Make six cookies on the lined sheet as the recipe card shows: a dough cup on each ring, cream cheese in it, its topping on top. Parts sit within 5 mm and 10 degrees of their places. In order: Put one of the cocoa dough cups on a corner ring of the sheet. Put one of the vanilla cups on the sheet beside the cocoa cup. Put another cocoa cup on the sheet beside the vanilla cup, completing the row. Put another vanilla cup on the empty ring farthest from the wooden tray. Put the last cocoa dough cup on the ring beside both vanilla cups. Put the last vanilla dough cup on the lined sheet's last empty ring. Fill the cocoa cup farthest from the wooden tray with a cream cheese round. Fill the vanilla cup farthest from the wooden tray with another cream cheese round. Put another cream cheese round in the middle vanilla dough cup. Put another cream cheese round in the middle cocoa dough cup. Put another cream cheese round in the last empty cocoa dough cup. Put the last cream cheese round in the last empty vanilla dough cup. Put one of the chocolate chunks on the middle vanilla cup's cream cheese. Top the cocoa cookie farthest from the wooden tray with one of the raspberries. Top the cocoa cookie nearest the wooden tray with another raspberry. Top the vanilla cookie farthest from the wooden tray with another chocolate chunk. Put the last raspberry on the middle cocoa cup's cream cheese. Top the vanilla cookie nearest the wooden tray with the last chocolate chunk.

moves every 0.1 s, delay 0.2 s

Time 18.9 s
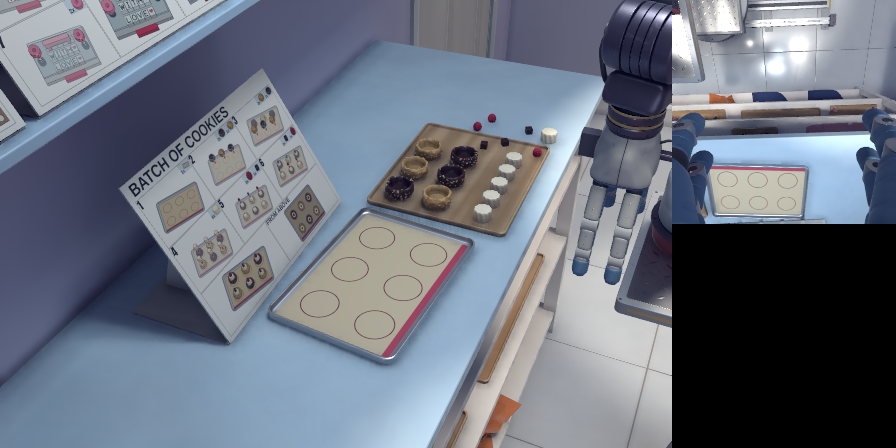C537 R576652438500600500454500411126t518426647i518574647m482574647r482426647e637568507

hold
R499501503t500504500i500496500m500496500r500504500
R497503508t500507500i500493500m500493500r500507500
R492506519t500510500i500491500m500491500r500509500
R487509530t500510500i500490500m500490500r500510500
R482513541t500508500i500490500m500490500r500510500
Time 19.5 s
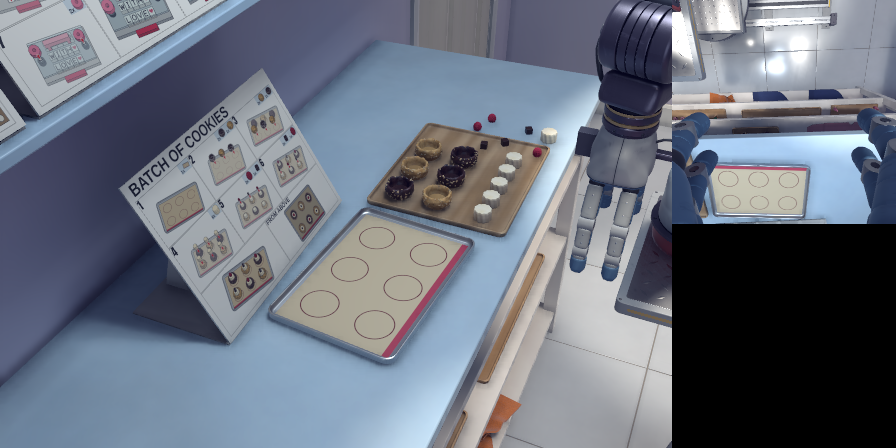C537 R574653442500600500454500411116t518434647i518566647m482566647r482434647e638568509

R480515546t500506500i500490500m500490500r500510500
R478516549t500505500i500489500m500489500r500511500
R478516549t500506500i500489500m500489500r500511500
R478516550t500507500i500489500m500489500r500511500
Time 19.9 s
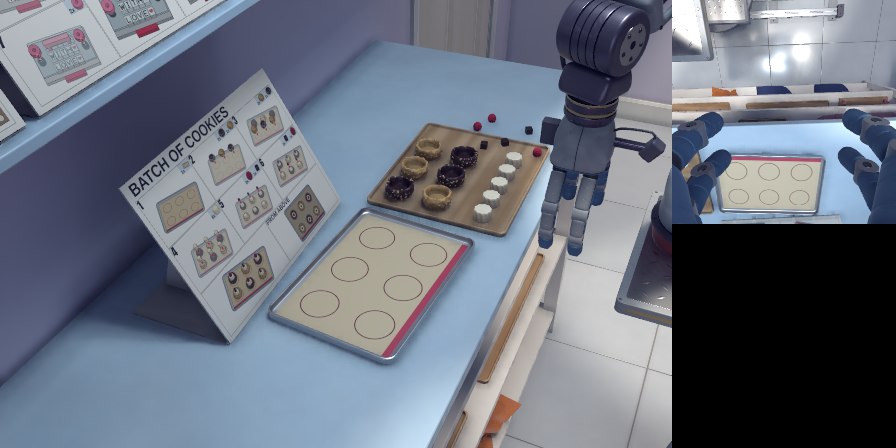C537 R567659459501600500454500411094t518444647i518553647m482553647r482447647e639567513

R479516550t500507500i500489500m500489500r500511500
R479516550t500508500i500490500m500490500r500510500
R478516549t500508500i500496500m500496500r500504500
R478516549t500509500i500497500m500497500r500503500
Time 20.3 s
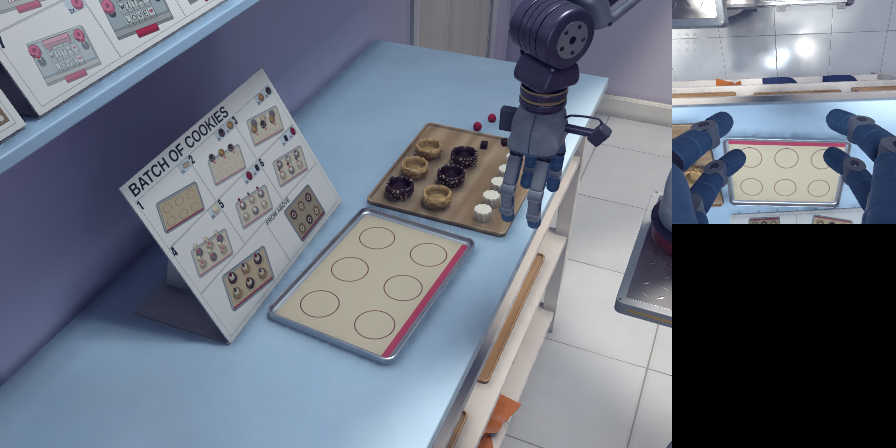C537 R558665479501600499454500411072t518453647i518540647m482540647r482460647e638567516

R478516549t500499500
R479516550t500507499i500483497m500483497r500517497
R478516550t500502500i500499500m500499500r500501500
R478516550t500504500i500503500m500503500r500497500
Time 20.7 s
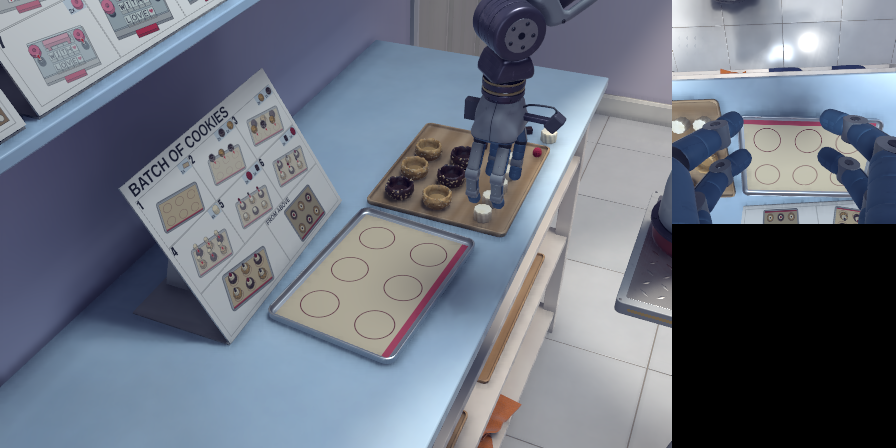C537 R549672499501600499454500411059t518459647i518534647m482534647r482466647e632568518

R478516549501500501500t500501500
R479516549
R478516549
R478516549
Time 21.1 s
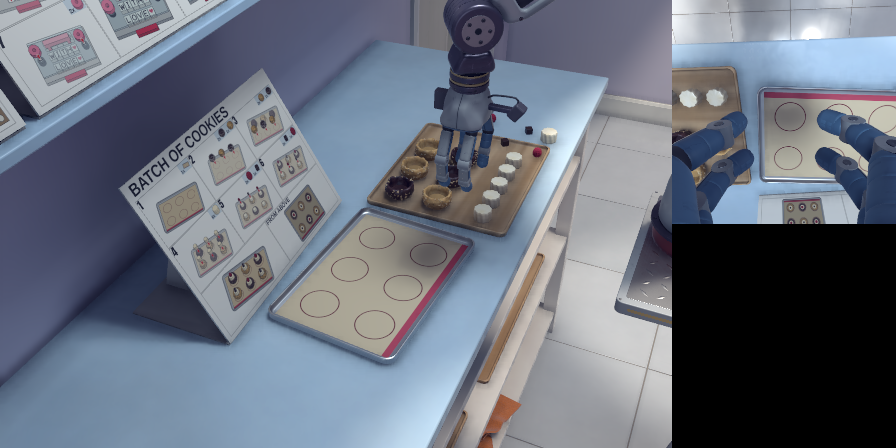C537 R540678519500600499454500411058t518463647i518536647m482536647r482464647e623570522

R478517549
R479518549
R479519549
R479521547
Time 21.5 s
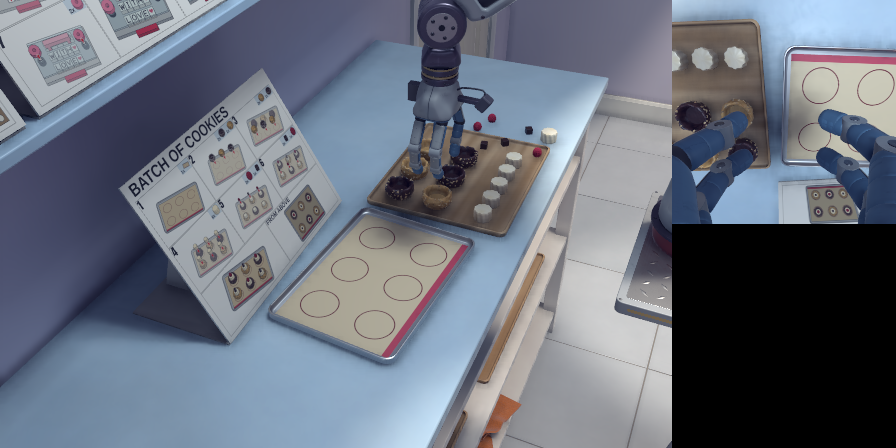C537 R532685539500600499454500411058t518463647i518537646m482537646r482463647e612574528

R479525546
R482528541
R485531535
R490528523
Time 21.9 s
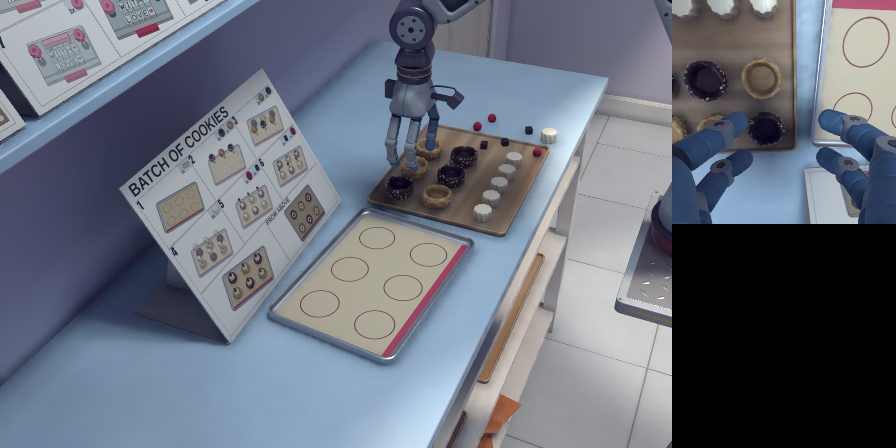C537 R523695558500600499454500411058t518463647i518537646m482537646r482463647e600580537

R494522512
R499511504
R500505501
hold
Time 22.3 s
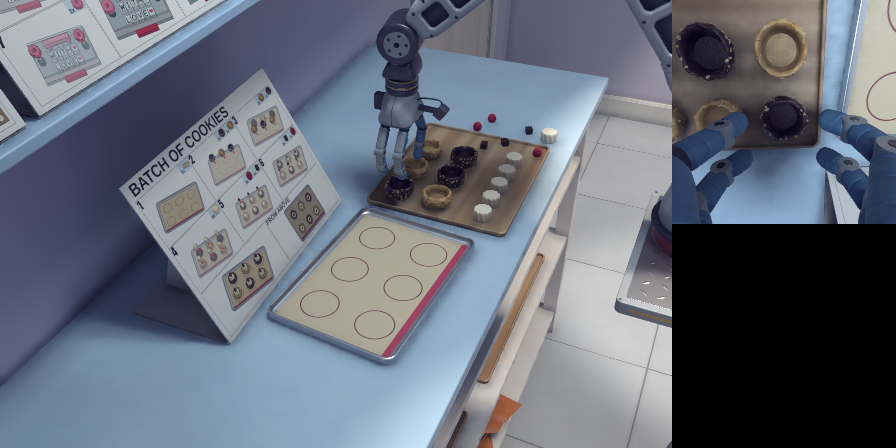C537 R521704564500600500454500411058t518463647i518537646m482537646r482463647e593585541

hold
hold
R499508500500497500500
R499517500500495500500
R499526500500494500500
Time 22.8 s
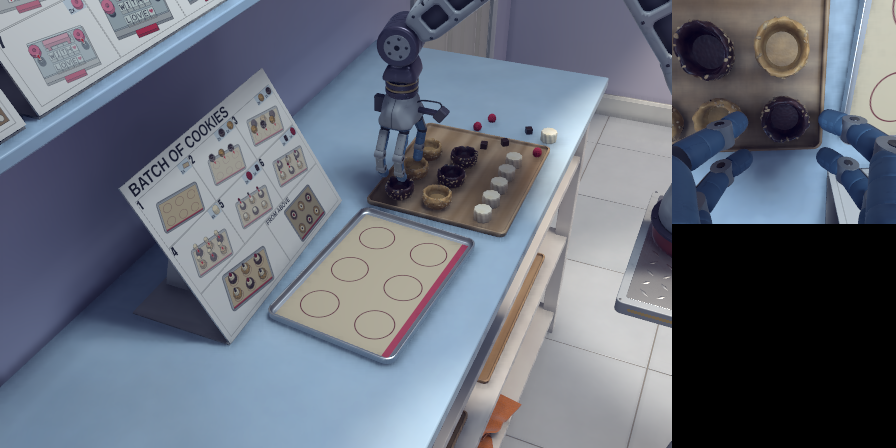C537 R521704564500600500454500411058t518463647i518537646m482537646r482463647e593585541

R500527500500495500500t500502500i500498500m500498500r500502500
R499523500t500505500i500495500m500495500r500505500
R500515500t500508500i500492500m500492500r500508500
R500507500t500510500i500490500m500490500r500511500
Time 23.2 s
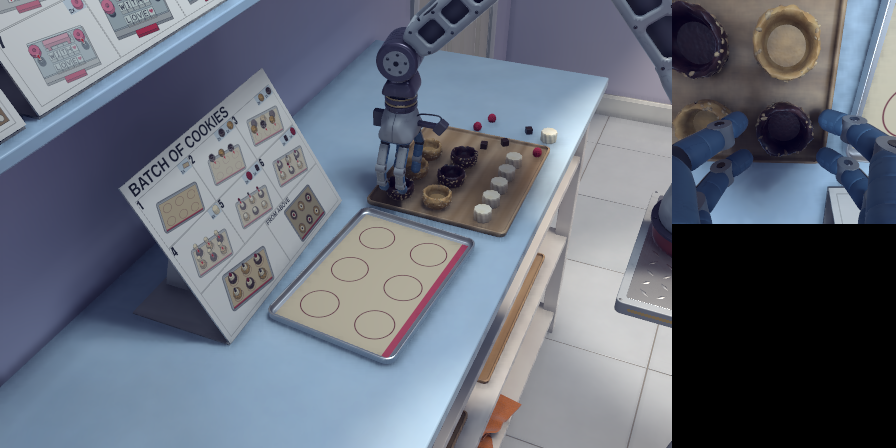C537 R520714564500600500461500408056t518464647i518536647m482536647r482464647e588589543

Rt500511500i500489500m500489500r500510500
R500501500t500502499i500496499m500496499r500504499
Rt500505498i500492497m500491497r500508497
Rt500508497i500488496m500487496r500512496
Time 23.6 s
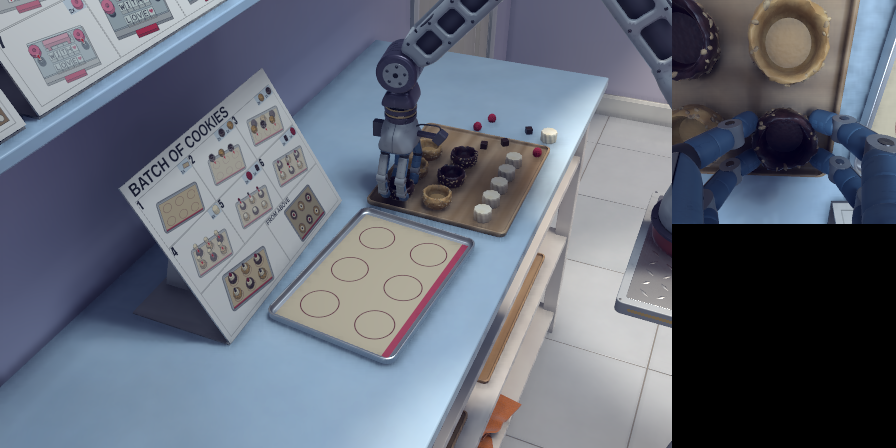C537 R520717564500600500461500408040t519472647i518528647m482529647r482472647e587590543

R500500500i500489497
R500495500
R500487500t500507498
R499474498
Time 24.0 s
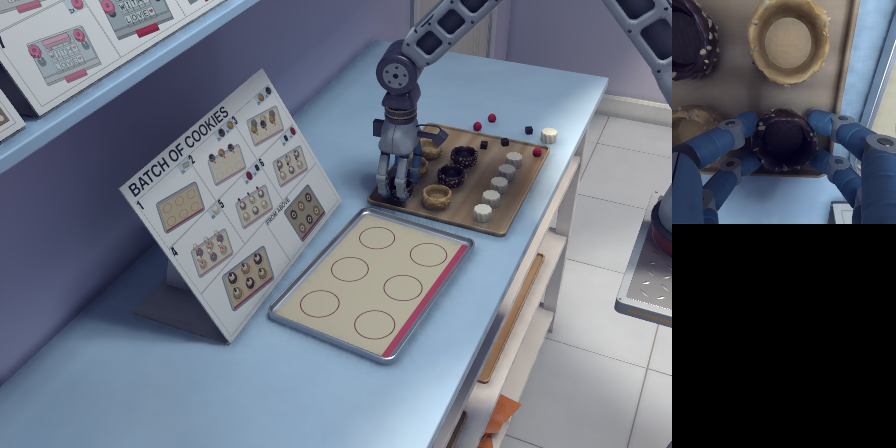C537 R520717564500600500461500408038t519473646i518527646m482528646r482472646e587590543

R497465493
R491460482
R485464471
R480474460
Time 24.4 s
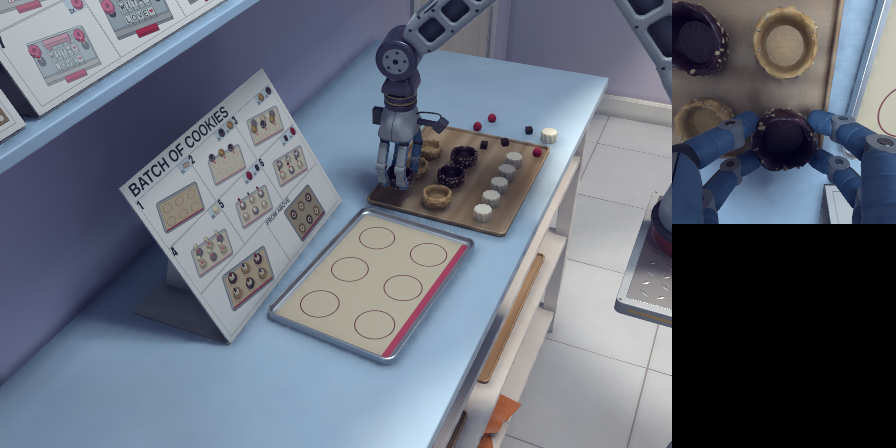C537 R519706563500600500461500408038t519473646i518527646m482528646r482472646e592585540

R477485454
R475494451
R476498451
R476499451
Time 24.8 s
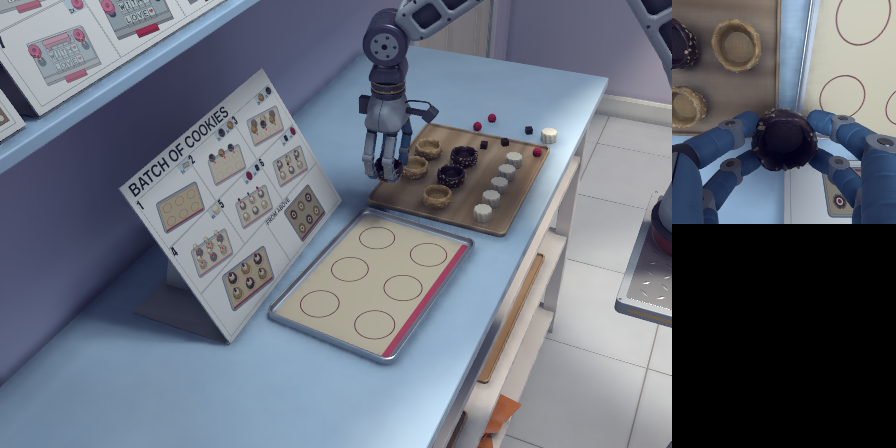C537 R511697546500600500461500408038t519473646i518527646m482528646r482472646e591585532

R476500451
R475500451
R475501451
R475501451
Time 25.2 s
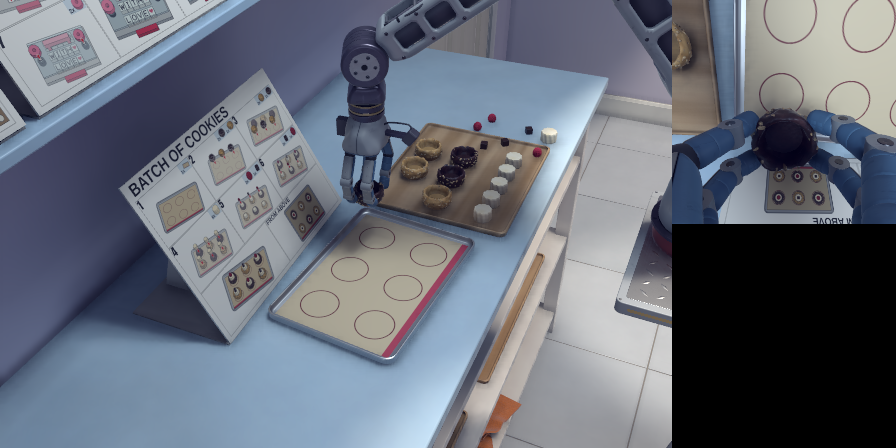C537 R502696526500600500461500408038t519473646i518527646m482528646r482472646e584589523

R476503451
R476505452
R477508453
R479512457
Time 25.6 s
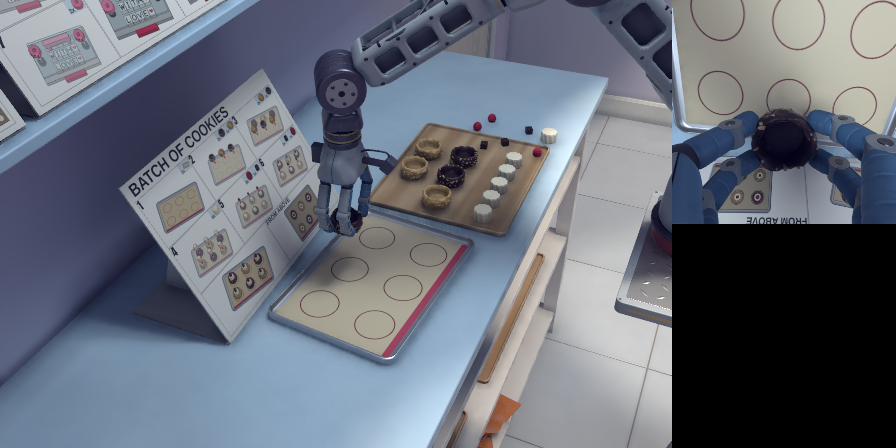C537 R492697507501600500461501408038t519473646i518527646m482528646r482472646e576596514

R482515463
R488515477
R494513488
R498507497
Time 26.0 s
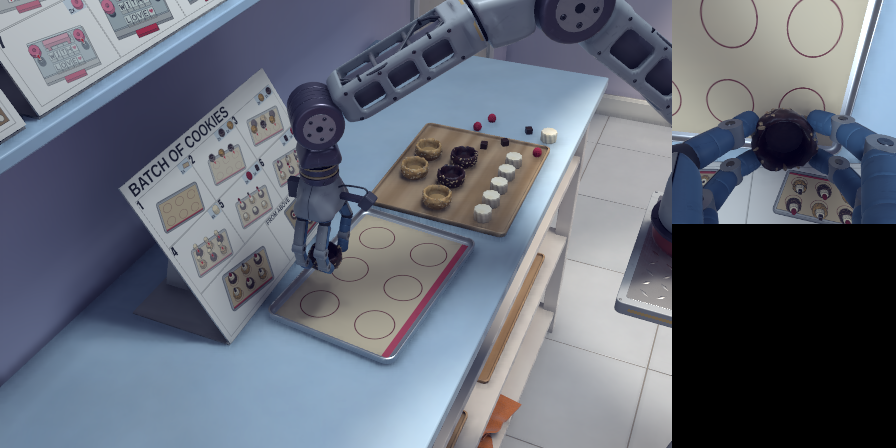C537 R484702490501600500461501408038t519473646i518527646m482528646r482472646e569605507

hold
hold
R499508499
R498516499
